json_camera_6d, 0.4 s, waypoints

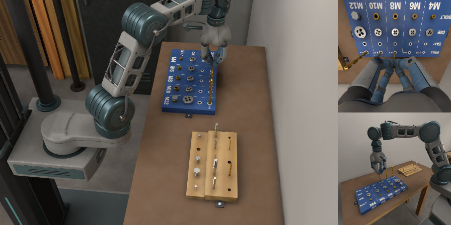R 156 -186 1383, 2 70 71, 78 -46 43, 1, tips 0 -10 158, 9 0 157, 0 11 158, -12 0 158. Base. Camera 980, -2 -70 -71
{"arm": {"position": [0.156, -0.186, 1.383], "rotation": [-0.625, -0.549, 0.555, 0.780, -0.456, 0.427], "gripper": 0.001, "thumb": [0.000, -0.010, 0.158], "index": [0.009, 0.000, 0.157], "middle": [0.000, 0.011, 0.158], "ring": [-0.012, 0.000, 0.158]}, "base": [0.000, 0.000, 0.000]}

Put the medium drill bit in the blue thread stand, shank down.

{"arm": {"position": [0.156, -0.180, 1.391], "rotation": [-0.625, -0.549, 0.555, 0.780, -0.456, 0.428], "gripper": 0.000, "thumb": [0.000, -0.003, 0.155], "index": [0.003, 0.000, 0.154], "middle": [0.001, -0.001, 0.152], "ring": [-0.002, 0.000, 0.153]}, "base": [0.000, 0.000, 0.000]}
